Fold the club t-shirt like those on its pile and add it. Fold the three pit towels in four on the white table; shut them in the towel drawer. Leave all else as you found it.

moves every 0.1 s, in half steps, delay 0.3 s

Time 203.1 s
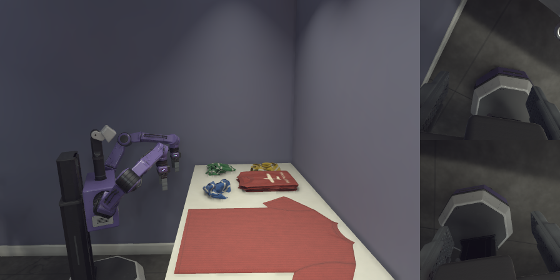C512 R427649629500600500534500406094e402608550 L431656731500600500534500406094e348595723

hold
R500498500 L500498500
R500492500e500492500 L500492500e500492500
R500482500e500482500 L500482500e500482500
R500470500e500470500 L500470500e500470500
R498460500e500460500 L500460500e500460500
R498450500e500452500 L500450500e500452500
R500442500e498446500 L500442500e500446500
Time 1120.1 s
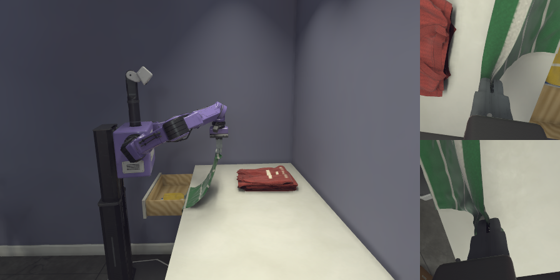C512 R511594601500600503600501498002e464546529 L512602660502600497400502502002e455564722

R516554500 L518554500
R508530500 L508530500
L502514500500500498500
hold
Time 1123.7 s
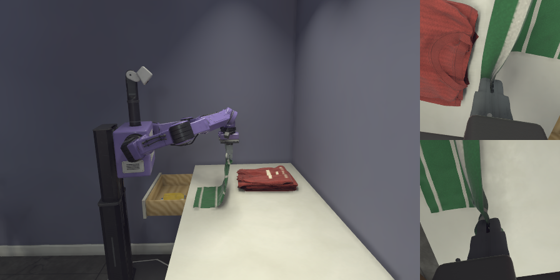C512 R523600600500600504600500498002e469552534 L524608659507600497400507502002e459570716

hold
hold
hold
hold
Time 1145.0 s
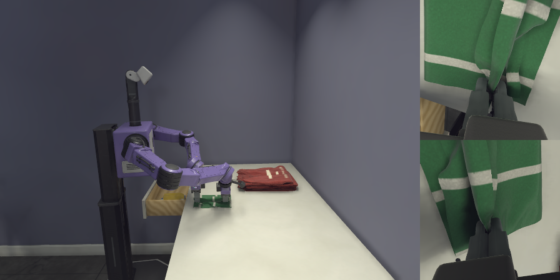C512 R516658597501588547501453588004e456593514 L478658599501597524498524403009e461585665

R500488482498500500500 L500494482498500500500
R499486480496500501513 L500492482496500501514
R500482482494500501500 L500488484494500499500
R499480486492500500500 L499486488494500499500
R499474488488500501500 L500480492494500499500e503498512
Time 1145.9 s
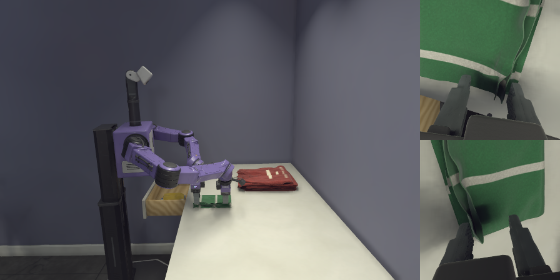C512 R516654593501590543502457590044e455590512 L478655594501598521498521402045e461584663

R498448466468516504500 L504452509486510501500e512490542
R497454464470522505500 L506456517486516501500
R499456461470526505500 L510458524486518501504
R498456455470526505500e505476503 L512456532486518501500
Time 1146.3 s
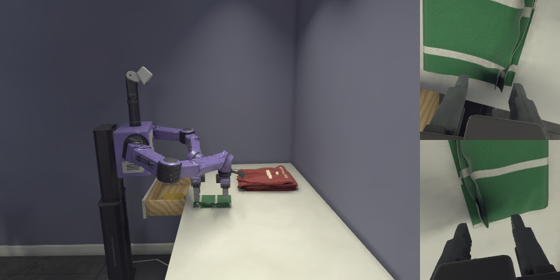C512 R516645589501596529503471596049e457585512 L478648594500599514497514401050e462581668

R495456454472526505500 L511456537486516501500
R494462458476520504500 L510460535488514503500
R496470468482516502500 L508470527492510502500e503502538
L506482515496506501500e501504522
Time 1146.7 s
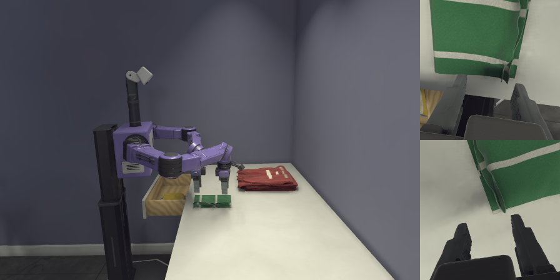C512 R515639583501599514515486598049e459580513 L479641597501600507489507401054e464580677

R500492490 Le500502510
L500498502
hold
hold
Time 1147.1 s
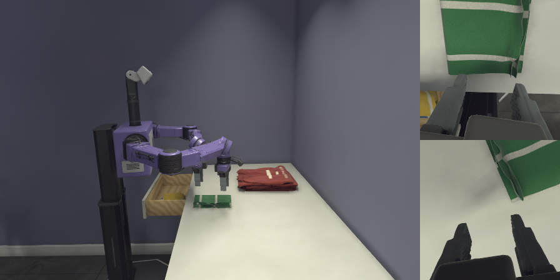C512 R515632576501600501527499596049e459577513 L481635602500600500481500402054e465579685

hold
R502508518502498500500 L497508505502498500500
R505518538504496499503 L496518507504496499500
R507528562506492499500 L493530512506492501500
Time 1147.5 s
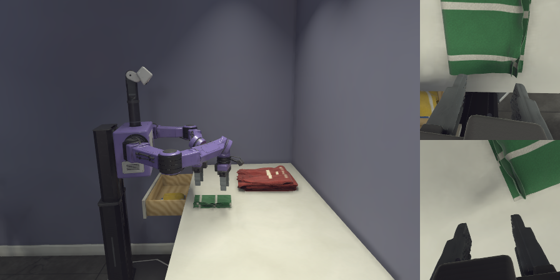C512 R514632576500600500528500596049e459577513 L481635603500600500481500402054e465579685

R509536580506488499500 L492538516506490501500
R511542590508486498500 L490544519508486500500e500516498
R512546594510484498500 L490546519510486498500
R512552592514480497500 L490550517512482497500
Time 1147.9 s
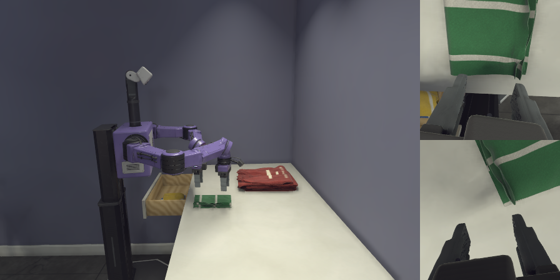C512 R515634581501600502526498597052e461578515 L481637604500600502483502402054e465579685

R510558586514478497503e528542549 L489554513512482499500
R510572568512484497500e520548542 L490562509510484500500
R508580552508490498500e512548534 L493566504
R507574531e508538527 L496556499
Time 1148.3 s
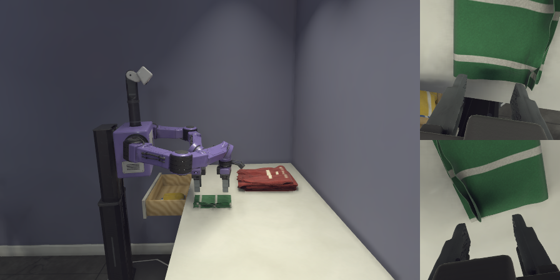C512 R517643597501600508515492599052e468581524 L479646607501600508493508401054e465581685

R504558516502498500510e501530514 L497540495502498500511
R501536496 L497524486
R500520482500500500510 L497514478500500500510
R499510471 L499510471e495510472
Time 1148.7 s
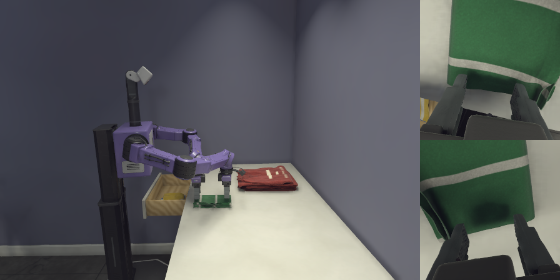C512 R519654605501599512509488599055e471589531 L478655608500599512498512401054e464585682

R499506469500500500507 L499506469500500500507e495512468
R499504469 L499506469
R499502469500500500507 L499504469500500500507
R499502469 L499504469
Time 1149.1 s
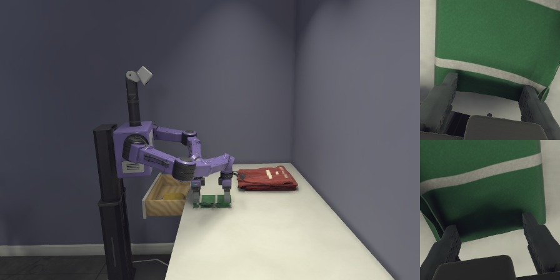C512 R519659603501599512509488599083e470591530 L477659604500599512498512401083e464587679

R499500469 L499500469
R500486473 L500486475
R499468478500502500495 L500468484498502499497e500490492
R499448478498506500500 L500450492496508499500
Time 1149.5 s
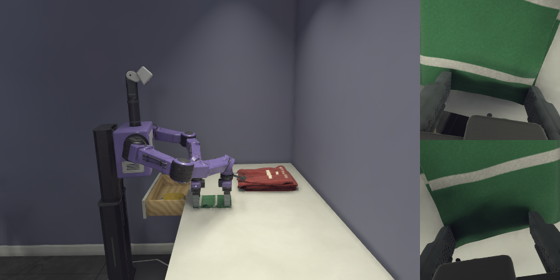C512 R519659599501599512509488599089e468591526 L477659599500599513498513401090e463588673

R495438472496514501486 L502440500494516499494
R494434458492524502500e486472475 L506438509492524502500
R489436445490532502493 L510438516490532502495
R484436434488534503500 L516440523490534502500e509488545
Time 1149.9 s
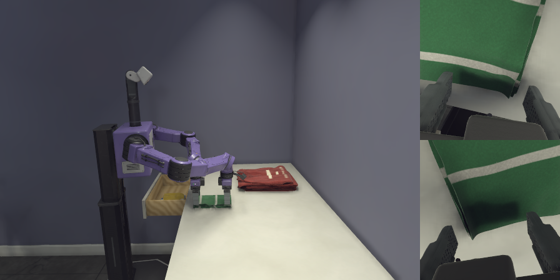C512 R518654594501599512511488599075e466588523 L477654596500599511496511401081e463587671

R483438428488532503494 L517442527490534502496e507492548
R480438427489530505500 L517444529490532502500e505494548
R480442427491526504497 L517446529492528502500e504490542
R483452438493522504500 L514454525494522501500
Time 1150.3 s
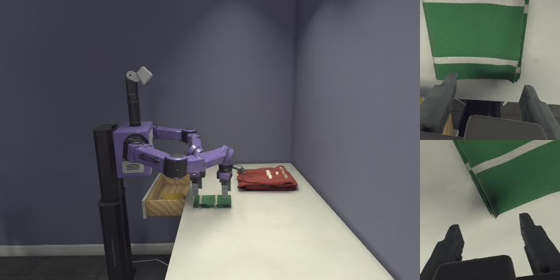C512 R517644586502600507525493596068e463583518 L479645598501600507481507402076e464583677

R487464454495516503500 L510466518496516501500
R492480473 L507480511
R497490488 L503492505498504500497
L502498501500502500497
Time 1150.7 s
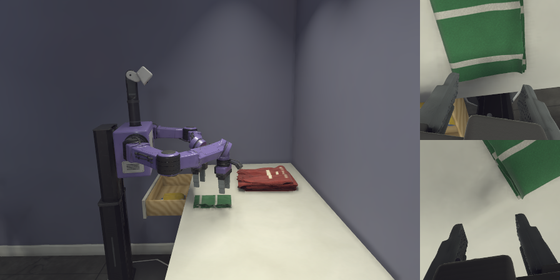C512 R514634573501600501542499591059e457578511 L482635603500600501463501407072e465582684

L500500500
hold
hold
hold
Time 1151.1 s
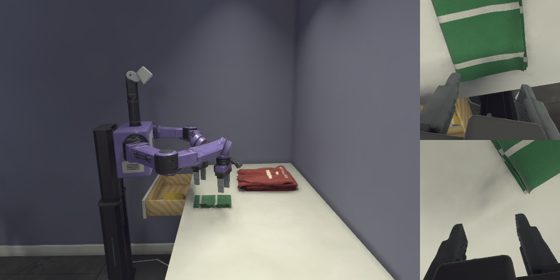C512 R513632571500600500544500590059e455576510 L483633604500600500461500408069e465581686

hold
B496500500
B484500500
B470500500
B463500500
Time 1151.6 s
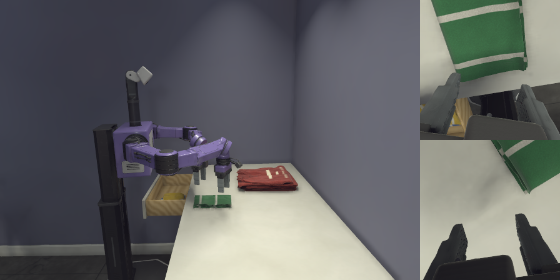C512 R513632571500600500544500590059e455576510 L482634604500600500460500408069e465581686

B469500500
R498498500500500498500 B483500500
hold
hold
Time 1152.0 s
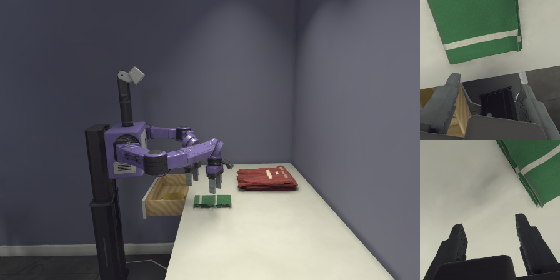C512 R500632569500600500544500590059e445576509 L469633602501600500460500408069e454581685

hold
hold
L492496500500500500500
hold
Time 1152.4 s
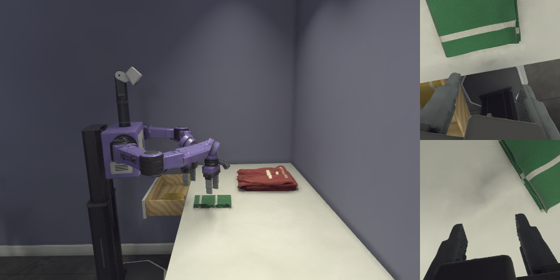C512 R499633569500600500544500590059e440576508 L469634602500600500461500408069e450581684

hold
hold
hold
hold
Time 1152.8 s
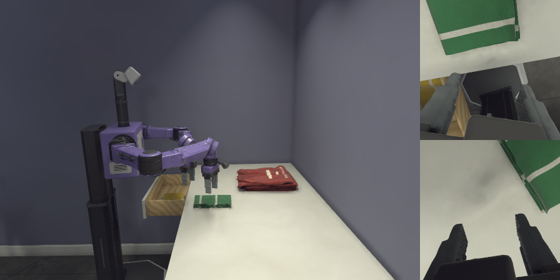C512 R498632569500600500544500590059e441576508 L467633602500600500461500408069e450581684

R498496500 L498496500
R500488500e500488500 L500488500e500488500
R502472500e500472500 L502472500e500472500
R500454500e500456500 L500454500e500454500
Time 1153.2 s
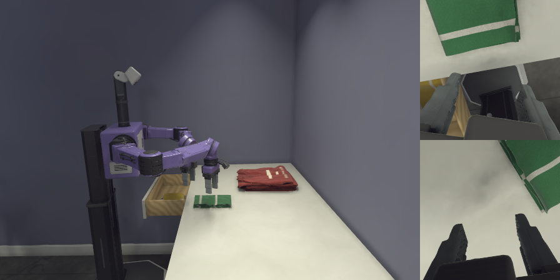C512 R498632569500600500544500590059e441576508 L468634602500600500461500408069e450581684

R498438500e500446500 L498438500e500442500
R498436500e500442500 L498436500e500438500
R500438500e500440500 L500438500e500440500
R500442500e500442500 L500442502e500442500
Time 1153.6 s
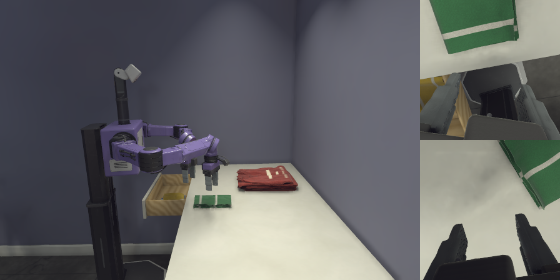C512 R499627569500600500544500590059e441573508 L468628602500600500461500408069e450577684

R500442500e500442500 L500444500e500442500
R500442500e500442500 L500442500e500442500
R498446500e500444500 L500446500e500446500
R500456502e500452500 L500456500e498454500
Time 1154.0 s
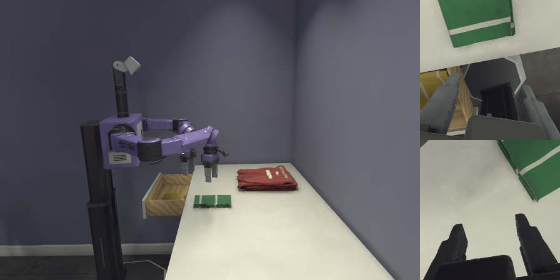C512 R498616569500600500544500590059e441563508 L468618602500600500461500408069e450567684

R500474502e500468500 L500474500
Re502482501
hold
R500498500
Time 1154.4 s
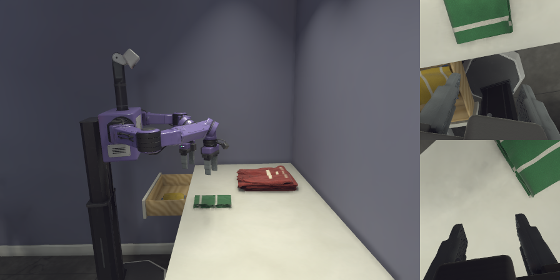C512 R498608569500600500544500590059e441554508 L468610602500600500461500408069e450557684

hold
hold
R495500487500506500500 L509506504500508500500
R492504473500510500500 L520516508500518500497
R487508456500518500500 L534528513500528500500
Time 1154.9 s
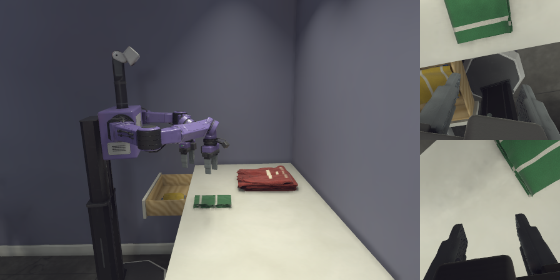C512 R499607569500600500544500590059e441551508 L468609602500600500461500408069e450556684

R485510444500524500497 L544538512500538500500e496540499
R481512439500528500500 L548544513500542500500e493546497
R478512435500528500500 L548548513500546500497e492548494
R476514436500528500500 L546548514500546498500e492544494
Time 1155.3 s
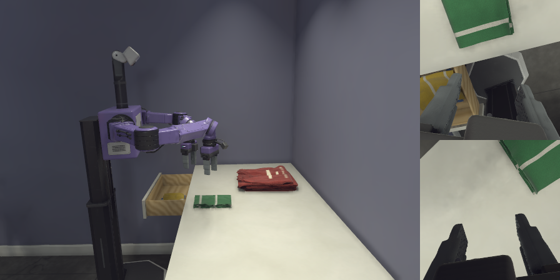C512 R497608565500600500548500588059e438551506 L471611603500600500453500412066e450558684

R477514438500528500500 L544550512500546498500e492540492
R475514440500528500500 L541550509500544498500e491538488
R475514440500528502497 L541552507500544498497e490536484
R473514439500530502500 L538556503500546498500e488538482
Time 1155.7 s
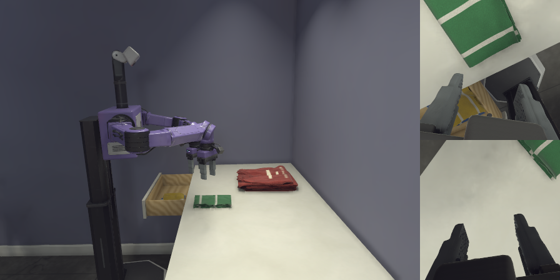C512 R494610555500600500562500579056e430551500 L479619605499600500432500426063e449565683

R473516437500532500500 L535560502498546499500
R470518433498534500500 L535566500498546499500
R465520430498536500500 L537574499496546499500
R462522427500538500500 L536580497496546499500
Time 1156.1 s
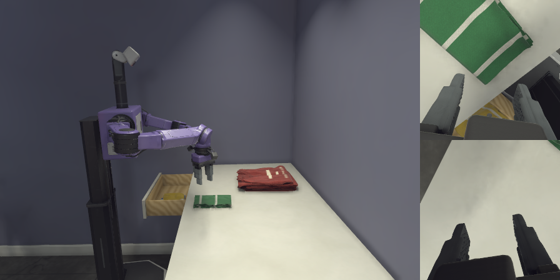C512 R490612545500600500574500567053e422552496 L486627606500600500416500446060e447572681

R458524426500540500497 L536584496495546497500e481534463
R456524428500540500500 L532588495495544497500e480532458
R458522434500540500500 L525588494495544497500e477528454
R465518447500534500500 L519574493495536497500e480520458
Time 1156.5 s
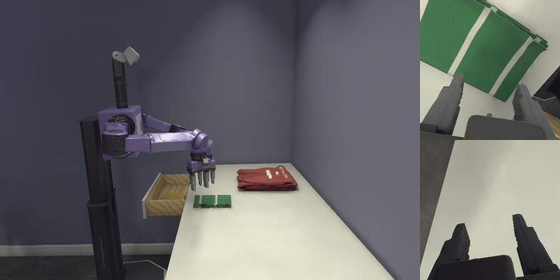C512 R485616533500600500586500551053e411552493 L492639606499600498404499470060e445577676

R472514461500524500500 L513556495495528497500
R482510477499514502500 L507536496
L504524499
L502516500
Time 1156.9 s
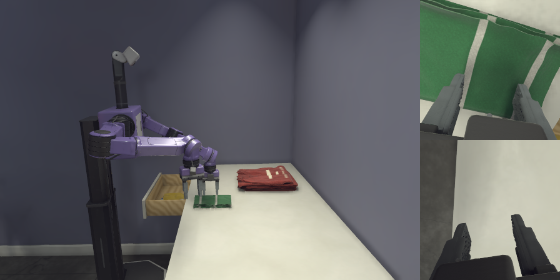C512 R478619522501600500595499530050e401552491 L496654605500600496400499495060e441581669

R500500500500500500500 L500514498
L500512500500500500500
L500514500
L500514500
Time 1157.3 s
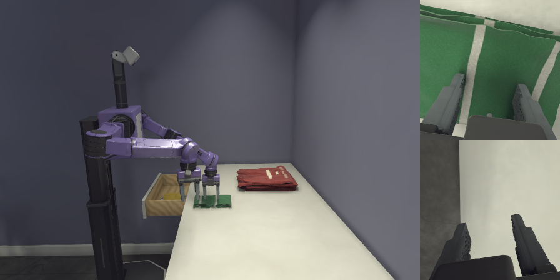C512 R476621519500600500597500524050e398551491 L497659605500600495400500502060e440583665

R500498502 L500512500
L500508500
hold
hold
